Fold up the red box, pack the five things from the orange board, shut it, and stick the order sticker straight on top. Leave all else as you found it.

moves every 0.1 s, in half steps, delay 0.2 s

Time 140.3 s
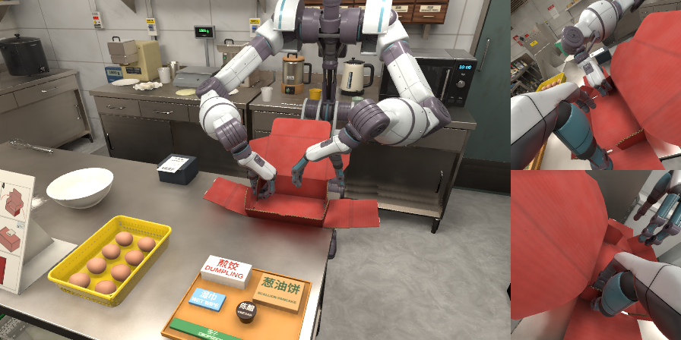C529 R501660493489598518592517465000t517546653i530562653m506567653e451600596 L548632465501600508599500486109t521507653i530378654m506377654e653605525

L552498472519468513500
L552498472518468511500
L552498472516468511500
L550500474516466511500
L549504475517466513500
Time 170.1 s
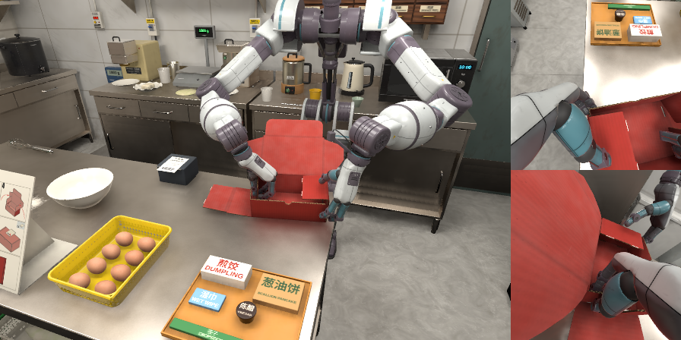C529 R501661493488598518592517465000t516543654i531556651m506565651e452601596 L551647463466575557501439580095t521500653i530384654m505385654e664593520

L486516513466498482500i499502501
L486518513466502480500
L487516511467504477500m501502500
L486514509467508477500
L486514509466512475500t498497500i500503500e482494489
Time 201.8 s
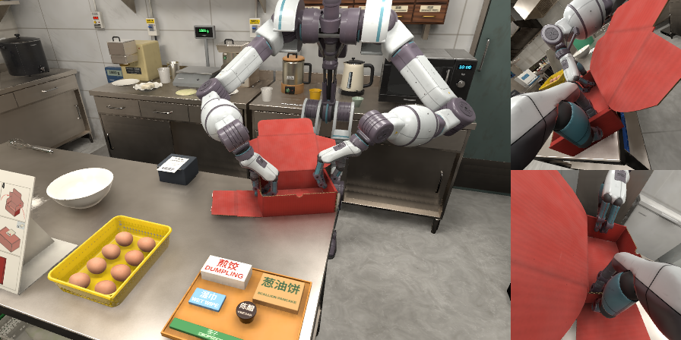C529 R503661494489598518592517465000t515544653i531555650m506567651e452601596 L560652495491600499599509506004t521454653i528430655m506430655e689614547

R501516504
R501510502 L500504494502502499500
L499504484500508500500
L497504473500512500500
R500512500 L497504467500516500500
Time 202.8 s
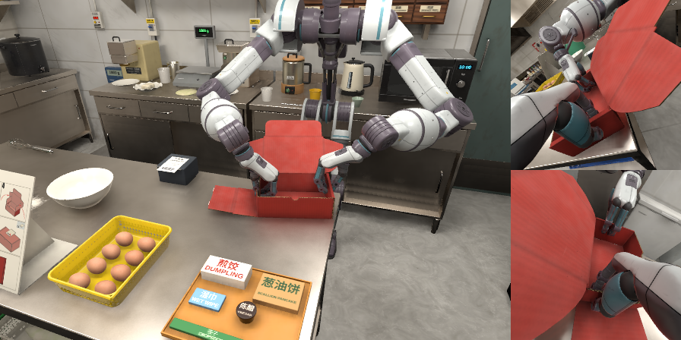C529 R502661493489598519592517465000t516544653i531558651m505566652e452601595 L559652485491600501599509490004t522455653i530431655m506430654e683612542

L486504458502520499500
L487504462502518499500
R498512501 L489504468500514500500
Rt506532487i497488494 L492504475500510500500
R498510501 L496504487500506500500
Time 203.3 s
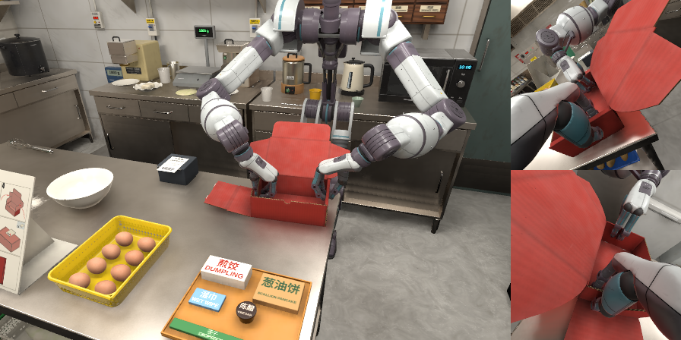C529 R502661493489598519592517465000t517545654i532559652m506565652e453601595 L556651475491600503596509473003t522454653i530431655m506430654e672610534

hold
hold
Rt506528490i500488495m501496499
Rt502512497i500495498m500498500
Rt500499500i499500500m499500500
Ri499501500m500501500 Lt503472488i498520492
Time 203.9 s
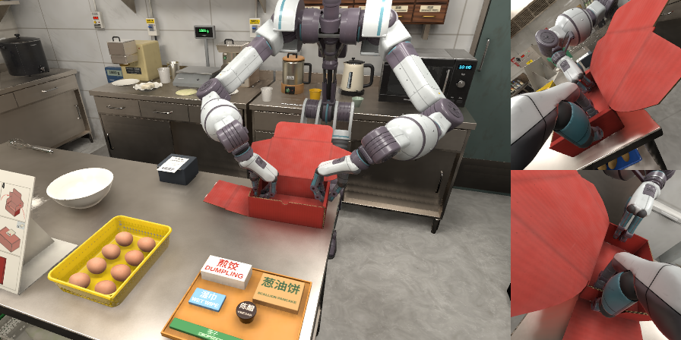C529 R502661493489597520592517465000t516545653i529559652m506565652e453601595 L556651473491600503595509470003t522454653i531431655m506430654e668609532

Rm500502500
Rt500500499i500501500
Rt500499500i500502500m500504501
Rt501495500i500509501m500509502
Rt504495500i500513501m500513503
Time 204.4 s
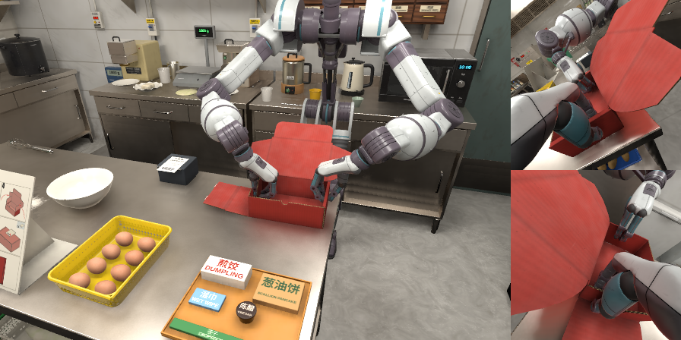C529 R502661493489597520592517465000t516542654i529561652m506565651e453601595 L556651473491600503595509470003t521454653i528431655m506430655e668609532

Rt505496500i500512502m500515505
Rt506498499i501512502m500515505
Rt503500500i501511503m500515506
Rt501500500i501513503m500517506
R503486501t499497500i501516502m500522505
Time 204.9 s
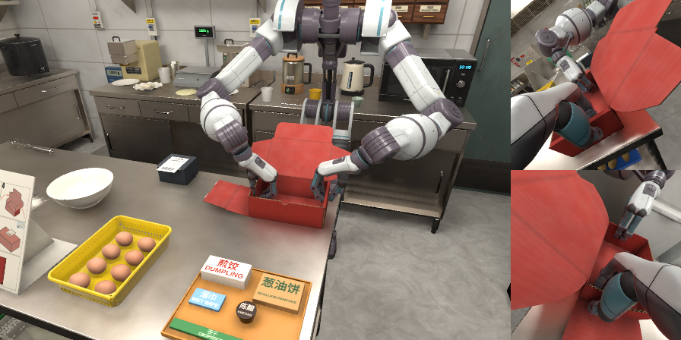C529 R502661493489597519592517464013t522538653i530572653m506572651e452601595 L556651473491600503595509470003t521454653i528431655m506430654e668609532

R503452501t499493500i501520502m500526505
R501426497t499490500i500514500m500526502 L499504498
R499414496t500489500i499506500m500507499e482464491
R490420497503506497500t500489500i499503499m500499498e482466496
R478422493502514493500t500488500i500505500m500498499e482470502
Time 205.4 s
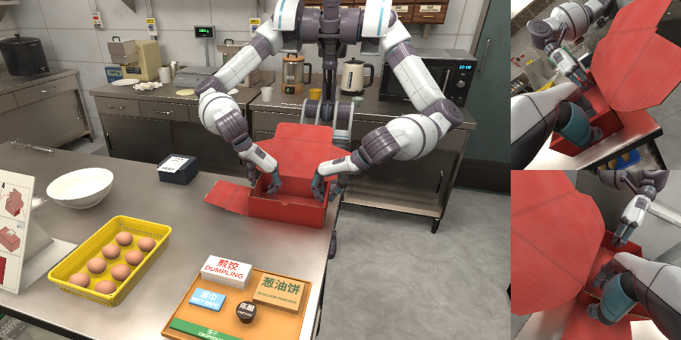C529 R502650493489597519592517465046t521531653i530593655m506601656e451598594 L556652473491600503595509470003t521454653i528431655m506430654e668609532

R469440489502520489500t500488500i500508500m500503499e482482508
R464456487503524484500t500488500i500510500m500508500e483490512
R462476488505526484500t500488500i500511500m500510500
R459480486503526484500t500488500i500511500m500511500
R459488486504526486500t500488500i500511500m500511500
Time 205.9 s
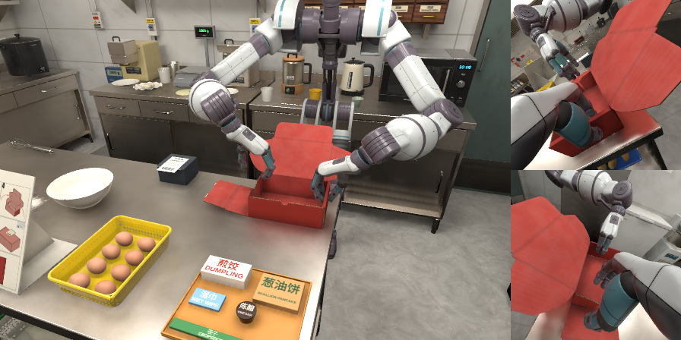C529 R496634491501598522587510452070t521513653i530603655m506604655e446592595 L556652473491600503595509470003t521454653i527431655m506430654e668609532

R461494486504526486500t500489500i500511500m500511500
R461496486503526484500t500490500i500510500m500510500
R462496488501526485500m500506500
R460498488502526487500
R460498488502526487500
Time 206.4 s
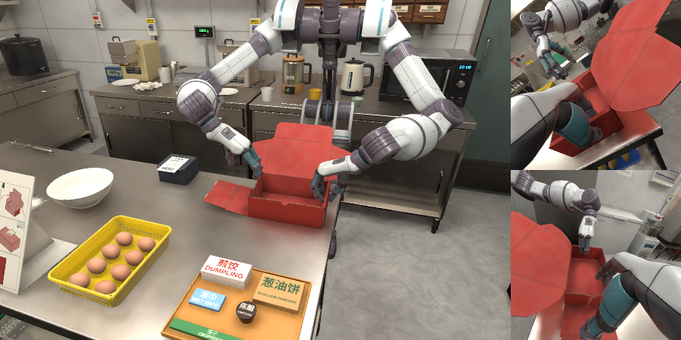C529 R487630487519595523574501433104t521496653i530621655m506621655e443592599 L556652473491600503595509470003t521454653i528431655m506430654e668609532

R461500490503526484500
R461502492503526484500
R462506494504526486500
R459506493502526487500
R461510496502526487500
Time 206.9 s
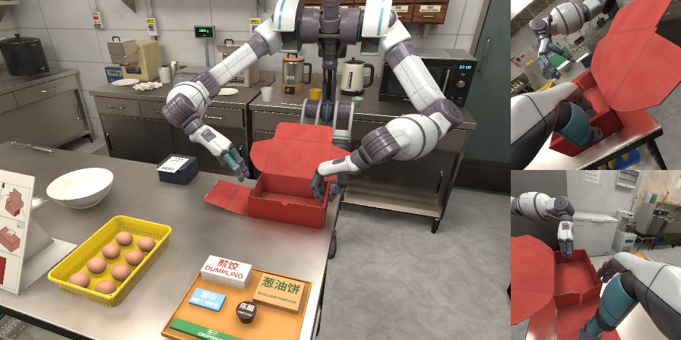C529 R477630485537591519557494418107t521494653i530622655m506622655e442595605 L556652473491600503595509470003t521454653i528431655m506430654e668609532

R461512498501526485500
R461514498501526485500
R460518501504526486500e491508530
R461520503504526486500
R461522505502526487500
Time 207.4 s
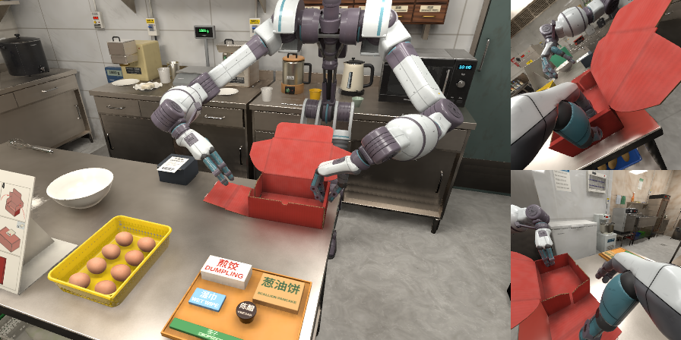C529 R468632483551585510535490407107t521494653i530622655m506622655e440598612 L556652473491600503595509470003t521454653i528431655m506430654e668609532

R464526506501526485500
R462524507503526484500
R462526507503526484500
R462528507502526487500
R463530508502526487500
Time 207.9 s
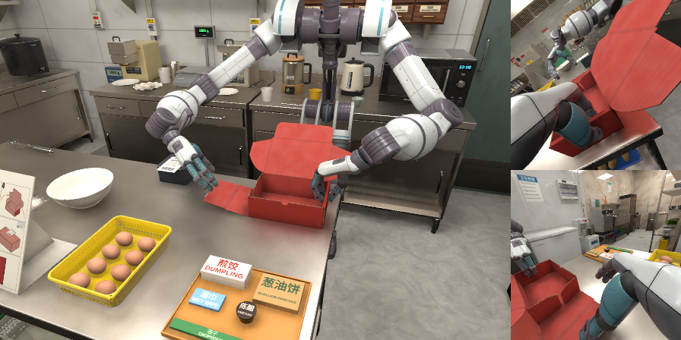C529 R459637485564577500512490401107t521494653i530622655m506622655e439601620 L556652473491600503595509470003t521454653i528431655m506430654e668609532

R463528508504526486500
R463528508503526484500
R465528508501526485500
R474520505501518491500
hold
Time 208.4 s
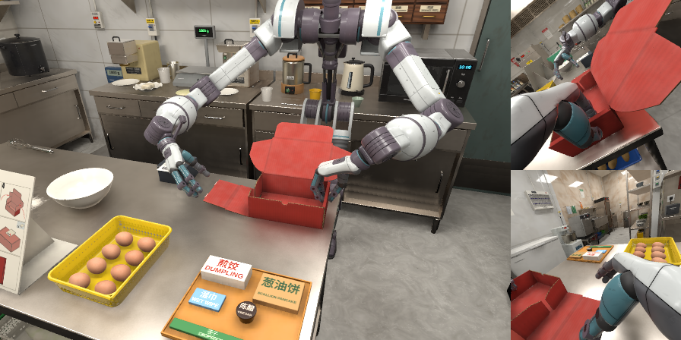C529 R449644486572568486488493401107t521494653i530622655m506622655e439606628 L556652473491600503595509470003t521454653i528431655m506430654e668609532

hold
hold
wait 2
R501502502
R503502501
hold
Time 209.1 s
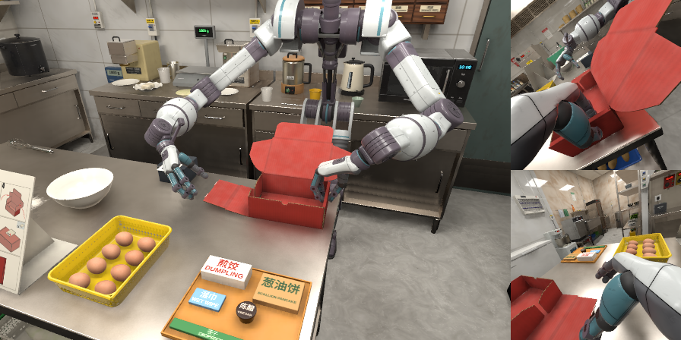C529 R447645486572567482482493402107t521494653i530622655m506622655e439607631 L556652473491600503595509470003t521454653i527431655m506430654e668609532

hold
hold
R504542499496498508500e508508497
R508578497492496515500
R508580497494496513500
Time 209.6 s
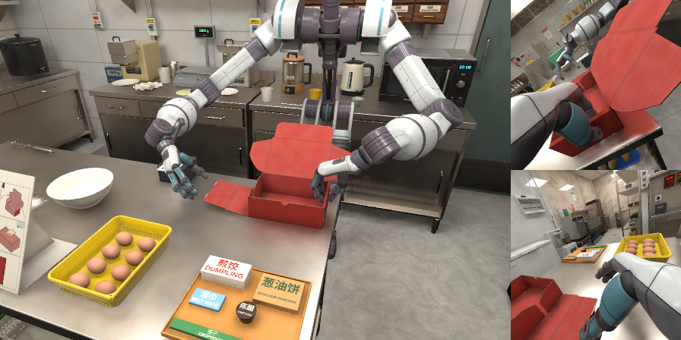C529 R447646486572567482482493402107t521494653i530622655m506622655e439607631 L556652473491600503595509470003t521454653i527431655m506430654e668609532

R507548496
R522520490501502502500
R546506486503504501500
R559482482506504500500
R559464480514500497500
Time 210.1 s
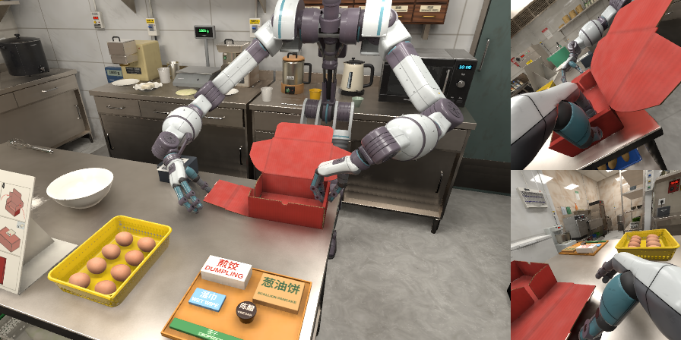C529 R450660485568571481484489402107t521494653i530622655m506622655e443612630 L555652473491600503595509470003t521454653i527431655m506430654e668609532

R555448475522494497500t501500500
R554446473528486497500e486452435
R553450469531478498500
R550458468532474500500
R552468466534474499500
